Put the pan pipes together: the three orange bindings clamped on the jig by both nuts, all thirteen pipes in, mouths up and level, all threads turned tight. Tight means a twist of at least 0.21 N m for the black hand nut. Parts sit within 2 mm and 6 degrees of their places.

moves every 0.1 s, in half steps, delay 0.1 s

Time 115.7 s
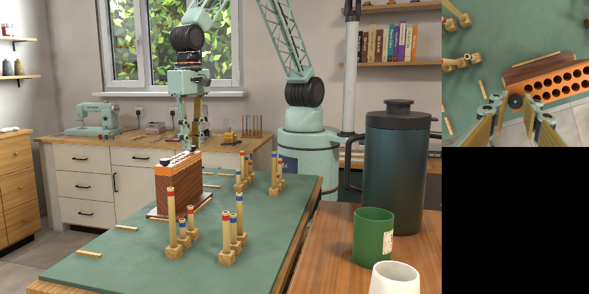C512 R469564567500600500423500436028e528399630

R500500500500584500500
R500500500500584500500
R500500500500584500500
R500500500500582500500
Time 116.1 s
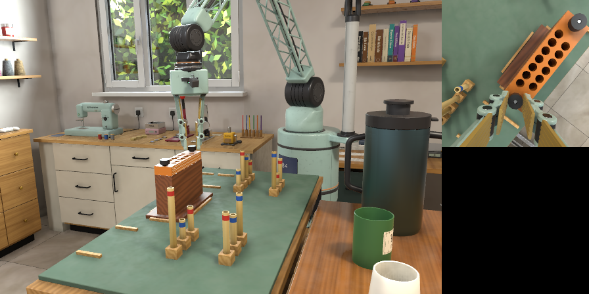C512 R469564567500600500400500491028e528399630

R500500500500582500500
R500498500500584500500
R500498500500584500500
R500498500500584500500
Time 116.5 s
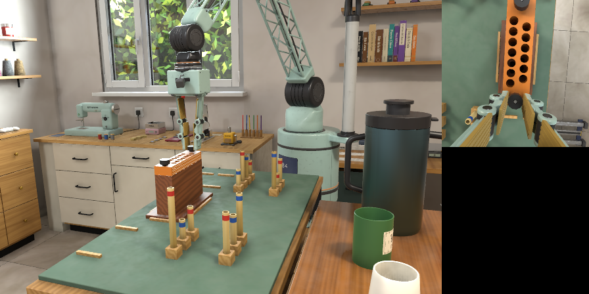C512 R469564567500600500413500549028e528399630

R500498500500582500500
R500498500500584500500
R500498500500584500500
R500498500500584500500
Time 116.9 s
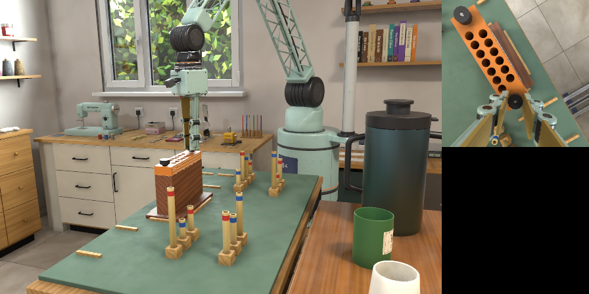C512 R469564567500600500456500590028e528399630

R500498500500582500500
R500498500500582500500
R500498500500584500500
R500498500500584500500
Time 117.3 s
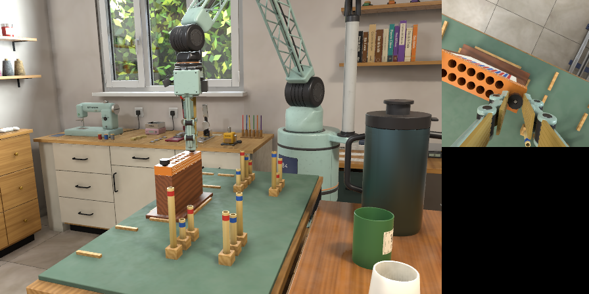C512 R469564567500600500515500599028e529399630

R500498500500584500500
R500498500500584500500
R500498500500584500500
R500498500500582500500
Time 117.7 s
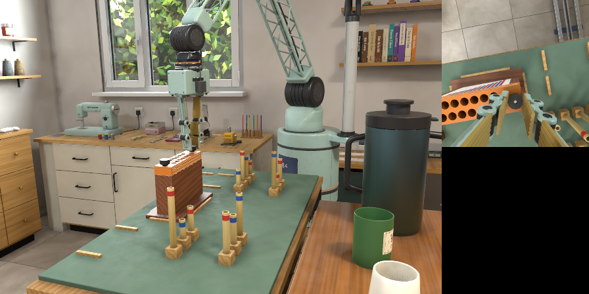C512 R469564567500600500569500573028e529399630

R500498500500582500500
R500498500500584500500
R500498500500584500500
R500498500500566500500
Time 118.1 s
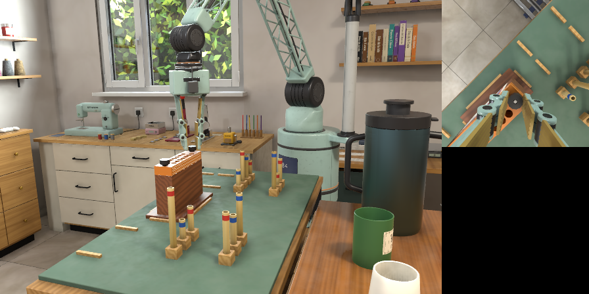C512 R469564567500600500598500521028e529399630

R500498500500532500500
R500498500500508500500
hold
hold
R500498500500500500510
R500498500500500500509
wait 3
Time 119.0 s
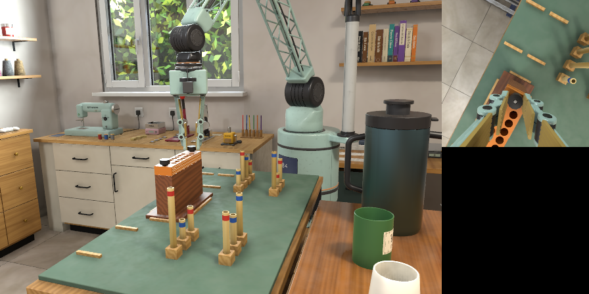C512 R469564567500600500600500499028e529399630

hold
hold
hold
R500500500500482500500
